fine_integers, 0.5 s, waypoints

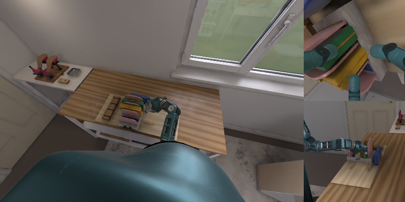R 449 249 882, -14 63 -76, -74 -58 -34, 52, tips 0 -35 152, 30 17 152, -30 17 152. Base. Camera 93 33 1593, 50 26 -83, 45 -89 0
44873,24873,88217,-23215,9731,5297,5232,0,-3503,15217,2957,1707,15193,-2963,1711,15216,0,0,0

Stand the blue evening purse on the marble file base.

55860,26985,88146,-23159,9098,4544,5562,0,-3618,15208,3097,1837,15188,-3106,1843,15211,2,0,0
